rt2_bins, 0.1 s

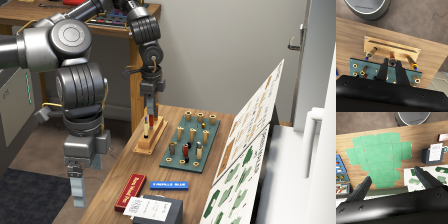R 458 -425 383, 0 0 -100, 0 100 0, 110. L 448 337 115, 0 0 -100, 11 99 0, 19. Base. Camera 726 -1231 1022, -12 86 -50, 99 14 1

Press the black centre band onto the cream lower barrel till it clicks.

0 128 128 128 128 128 128 0 128 128 133 128 128 128 198 128 128 128
